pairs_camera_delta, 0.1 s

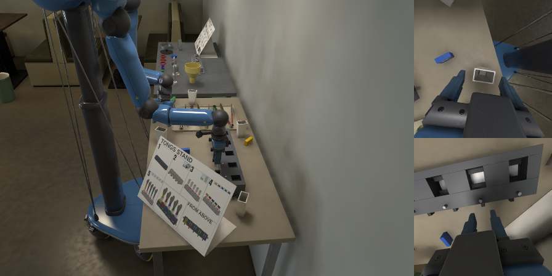R 46 97 1368, -4 81 58, 10 58 -81, 33. L -242 -83 1558, -14 95 29, -93 -23 29, 79. Base. Camera 992, 4 -81 -58

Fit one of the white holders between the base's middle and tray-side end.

R: position x=+0 y=-3 z=-2 rotation rx=+0.0 ry=-0.1 rz=+0.1 | L: position x=-3 y=+8 z=+6 rotation rx=-0.1 ry=-1.2 rz=+0.4 | base forward=+0 left=+0 turn_left=+0.0
